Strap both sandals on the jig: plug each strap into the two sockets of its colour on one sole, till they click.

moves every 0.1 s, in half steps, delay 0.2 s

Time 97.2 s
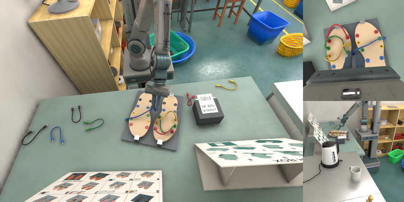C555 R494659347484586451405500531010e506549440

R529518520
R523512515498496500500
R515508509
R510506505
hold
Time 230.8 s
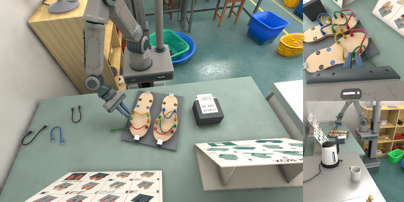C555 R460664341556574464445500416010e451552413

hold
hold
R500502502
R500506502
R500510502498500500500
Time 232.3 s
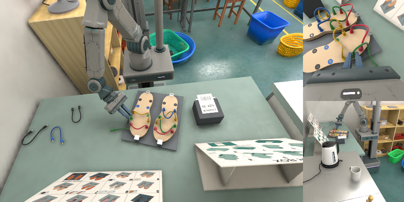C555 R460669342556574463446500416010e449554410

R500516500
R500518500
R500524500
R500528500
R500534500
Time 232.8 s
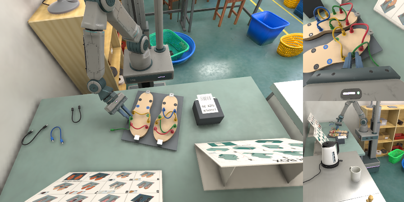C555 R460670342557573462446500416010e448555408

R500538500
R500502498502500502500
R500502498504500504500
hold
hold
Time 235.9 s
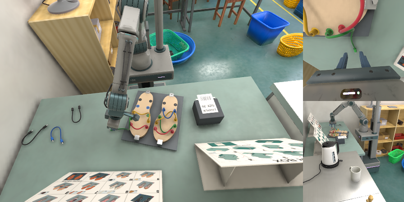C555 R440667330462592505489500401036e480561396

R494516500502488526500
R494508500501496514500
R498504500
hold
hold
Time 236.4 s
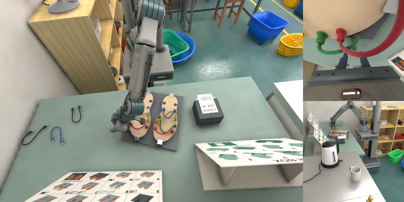C555 R438672330440580502499501400036e495568392

hold
R500502500500500500494
R498504500498498500500
R496508500
R494510500
R494512500500498500496
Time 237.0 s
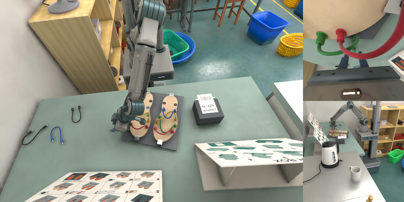C555 R438672330440580501499501400030e495568392

R494512500
R494510500
R494510498
R494510498500498500500
R494510500
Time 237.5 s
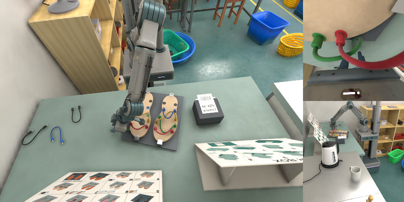C555 R436675330439580500500500400026e495569391

R494510500
R496510500
R498510498
R498510500
R498510498
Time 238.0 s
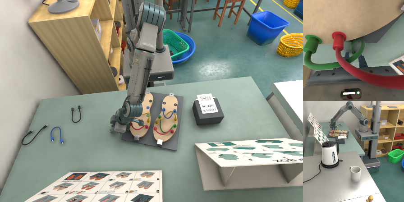C555 R435677330439580499501500400026e495570389

R500500500
hold
hold
hold
hold
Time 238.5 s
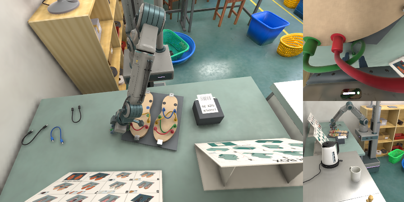C555 R435678330439580500501500400026e495571389

hold
R500500500500500500474
hold
hold
hold
hold
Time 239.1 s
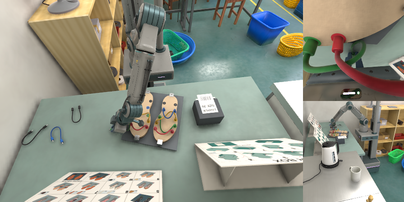C555 R435678330439580500501500400010e495571389

hold
R504492502
R508482505498500498500
R517466511497508492500
R521454517499516486500
R526450522499528478500
R526450528498536470500
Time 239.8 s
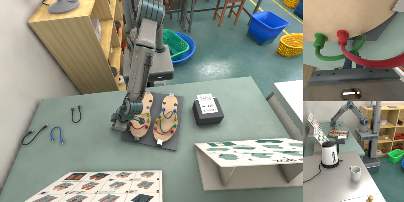C555 R437674331442581500498499400010e494568392

R526450530496542466500
R526450530492546464500
R528450530488546465500
R528452532486546465500
R528454530484546465500
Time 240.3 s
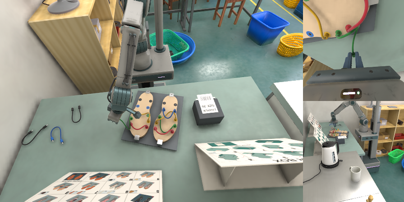C555 R444661338467594511465499406010e483558401

R532460528482546467500
R540470525478546469500
R548482523476546471500
R553492521474544474500
R557498518473544478500
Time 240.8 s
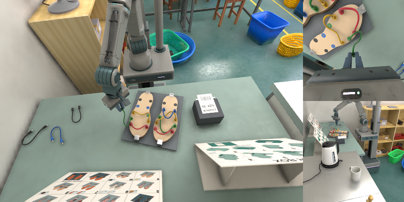C555 R452652345498600501431499428010e475549416

R559498518471546480500
R561500516469546482500
R561504510467546484500
R558510504465544486500
R552514497467542490500
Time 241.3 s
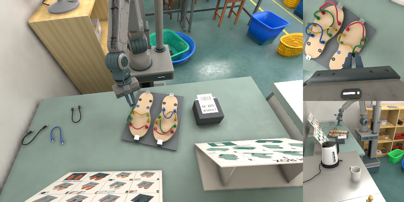C555 R467652349511596474408500460010e472543433

R546516493470538494500
R539516489476532496500
R528512492482522497500
R520508495488514497500
R518508497492512499500
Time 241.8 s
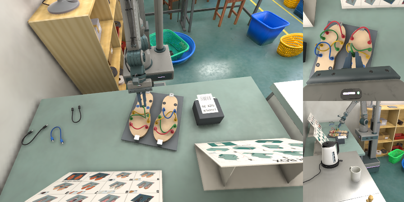C555 R479655348504585447400500492010e472542440

R516508499492512501500
R516506497490512501500
R516504495490512501500
R514504495490512501500
R518512495486518501500
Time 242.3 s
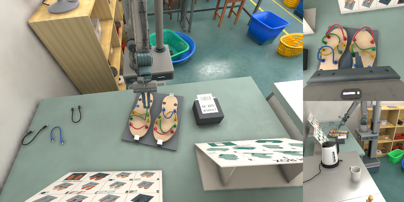C555 R483657347499580440400500502010e482543440

R526524496476530502500
R522536495472536504500
R510540497470536508500
R492536499476532508500
R482524501482524505500
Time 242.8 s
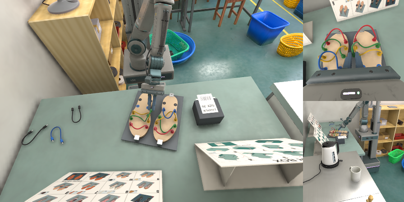C555 R488662346483569429403500524010e510551440

R478512499490516503500
R476504500
R484500499498502502500
hold
hold
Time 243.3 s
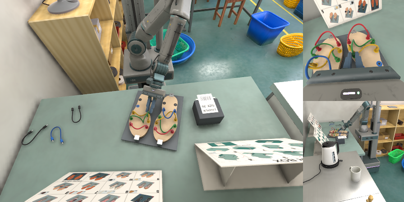C555 R483666346469559426408501539010e531565440

hold
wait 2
R500500498
R498502494502500498500
R497502492
R498504496
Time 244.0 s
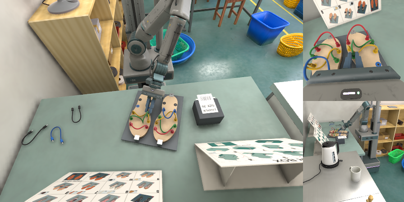C555 R483666346469559425408500538010e531565439

R502506500502500500500
R502510500
R500510498
R498512500
R500512500
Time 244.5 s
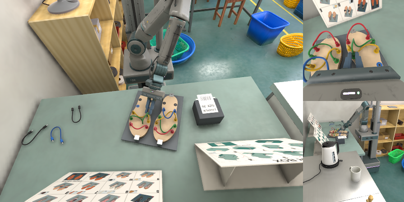C555 R483667345469560426408500539010e530565437

R500516500
R500516500
R500516500
R500520500
R500526500
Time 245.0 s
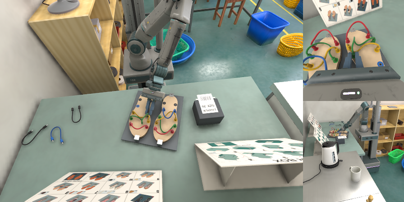C555 R482669345469559425408501539010e532567435

R500530500
R500536500
R500502496502500500500
hold
hold
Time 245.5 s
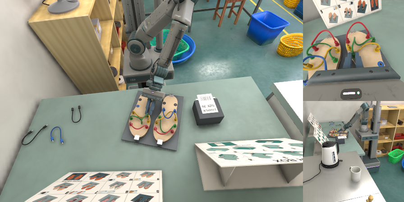C555 R483669345468556423408501539010e534569435

hold
hold
hold
R500500500
hold
hold
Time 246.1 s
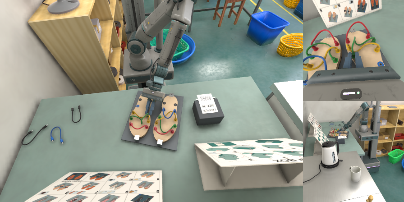C555 R482669345469558425408501539010e533568435

hold
R500500500500500500512
hold
hold
hold
hold
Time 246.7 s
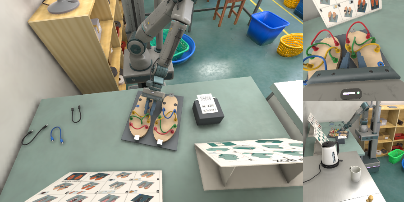C555 R483669345469558424408501539022e533568435

R502494504
R503484510502502500500
R499464514506506500503
R489446513510512495509
R472426504517524491500
R454414495525534486508
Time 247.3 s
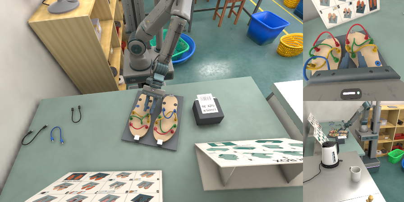C555 R483664347467560427409500541031e532566440

R443406488531540482500
R435408484531542478505
R423424481530544474500
R410446478528546472500
R398470475526546470500
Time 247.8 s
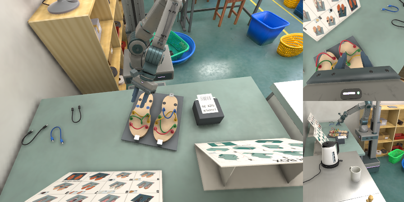C555 R470643345459579454426501567044e527561447

R394488475522544469500
R390498475520542469500e424502377
R388500473516542467500e420516375
R388502471514542465500e412524377
R388502473512542465500
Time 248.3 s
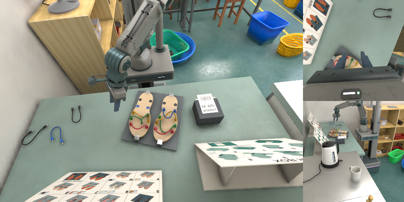C555 R445637339471595486456500590044e512558420

R384500473510542463500
R382500474506544462500
R380500474501546460500
R380500474499546460500
R380500474497544460500e346562444
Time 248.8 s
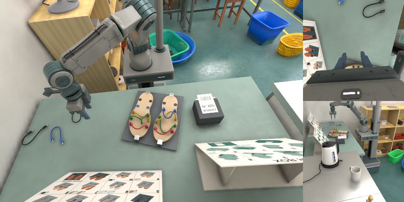C555 R417637332500600500492500600044e485566392

R380502474494544462500e341568460
R388512475490544463500e346568480
R398526479488546463500
R411552480486546463500
R423576481482546463500
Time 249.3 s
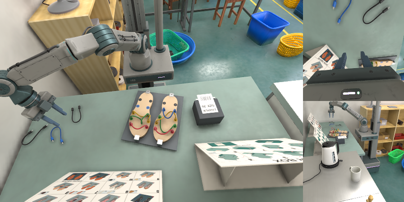C555 R389639325532594490530500595044e447581379

R433592482478546465500
R439596484476546469500
R453594483478544473500
R467586484478538477500e470538500
R485566485483528483500
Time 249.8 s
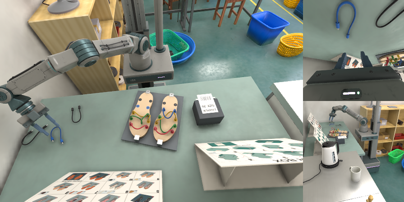C555 R371659321548578459564500577044e422596381

R497544490487520491500
R504522494494510496500
R504508498498504498500
hold
hold
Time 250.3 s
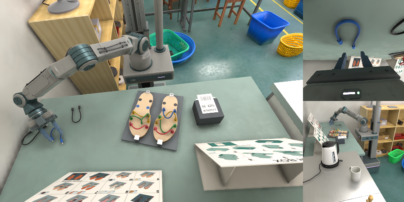C555 R368671318547567442577500563044e418601381

R500498500
hold
hold
R500500500500500500487
R502502500
R502506498500502502500
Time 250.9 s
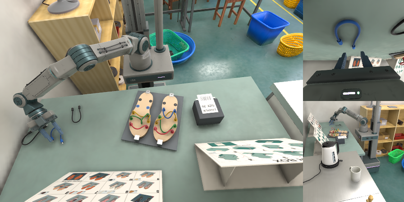C555 R368671318547567442578500563044e418602381

R504510498
R504510498500502502495
R502510498500502500500
R502508498500502500500
R504510498502502500500
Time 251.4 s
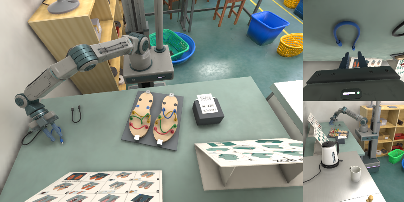C555 R369673317546567442578500562026e418602381

R504510498502504500500
R504510498
R502510498
R502510498
R502510498
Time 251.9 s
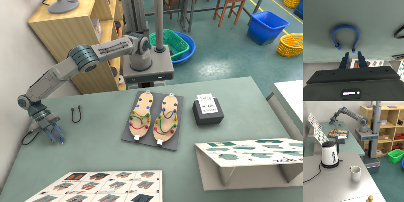C555 R369675317545568441580500560026e419602380

R504508498
R504508498500502502500
R502508496
R502508498
R502510498
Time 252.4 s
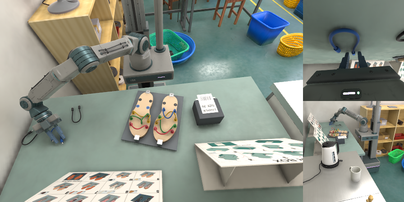C555 R370678316544568441580500560026e420603379

R500500500
hold
hold
hold
hold
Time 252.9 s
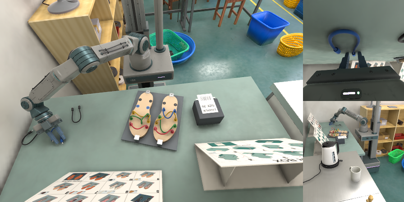C555 R370678316544568441580500560026e420603379

hold
R500500500500500500474
hold
R500500502
hold
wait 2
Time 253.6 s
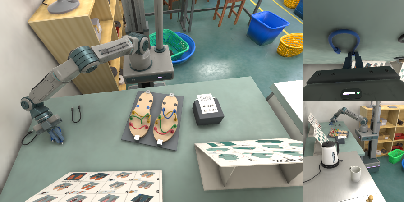C555 R370678316544568441580500560010e420603379

R502492502502498500500
R504482506504494502500
R507466510506492504500
R509454513509490507500
R513438519511486509500
R518424523513482513500
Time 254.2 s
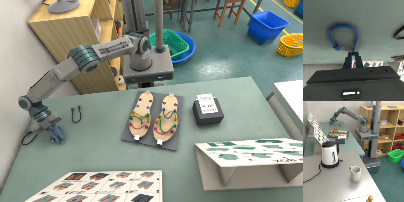C555 R371675317545570444578500562010e421601379

R518410527515478515500e534454506
R522398531517474517500e539452508
R524392536519472521500e543448511
R529388542520472523500e547444515
R533396550518472523500e555442516
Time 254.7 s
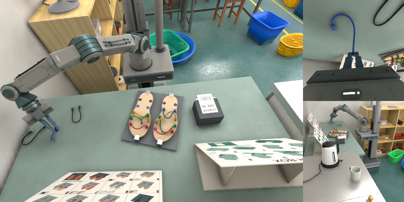C555 R375655323544580460568500574010e428590381

R538408558518472523500
R544424567516470525500
R549436575514470527500
R557450582512470527500
R562462590512470527500
